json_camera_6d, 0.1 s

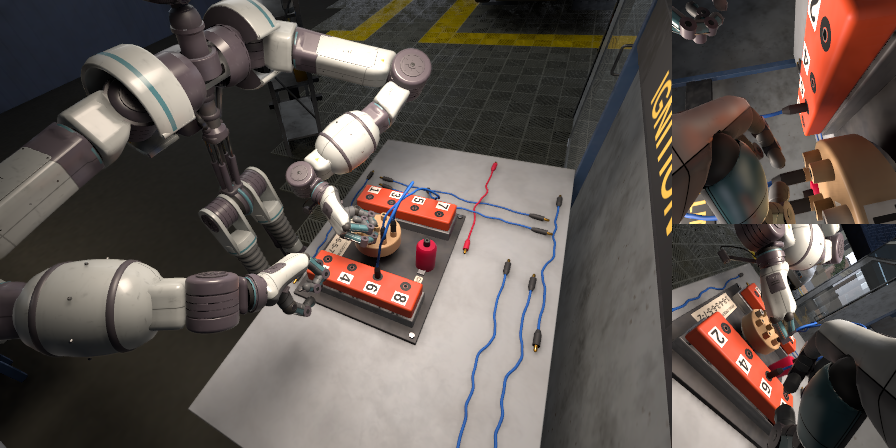R -37 155 730, 57 58 58, 41 -82 40, 6, tips 24 39 133, 26 77 135, 8 54 93. L 113 14 906, 96 22 17, 1 -62 78, 7, tips 20 -40 132, 27 -78 136, 9 -56 79. Base. Camera 807, -14 -70 -70
{"right": {"position": [-0.037, 0.155, 0.730], "rotation": [-0.709, -0.010, 0.705, 0.413, -0.817, 0.404], "gripper": 0.006, "thumb": [0.024, 0.039, 0.133], "index": [0.026, 0.077, 0.135], "middle": [0.008, 0.054, 0.093]}, "left": {"position": [0.113, 0.014, 0.906], "rotation": [-0.277, 0.751, 0.599, 0.007, -0.622, 0.783], "gripper": 0.007, "thumb": [0.020, -0.040, 0.132], "index": [0.027, -0.078, 0.136], "middle": [0.009, -0.056, 0.079]}, "base": [0.000, 0.000, 0.000]}

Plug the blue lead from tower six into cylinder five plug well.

{"right": {"position": [-0.037, 0.155, 0.730], "rotation": [-0.709, -0.010, 0.705, 0.413, -0.816, 0.404], "gripper": 0.006, "thumb": [0.024, 0.039, 0.133], "index": [0.027, 0.077, 0.135], "middle": [0.008, 0.054, 0.093]}, "left": {"position": [0.107, 0.006, 0.905], "rotation": [-0.375, 0.673, 0.638, 0.033, -0.678, 0.734], "gripper": 0.007, "thumb": [0.023, -0.040, 0.133], "index": [0.026, -0.077, 0.136], "middle": [0.009, -0.056, 0.086]}, "base": [0.000, 0.000, 0.000]}
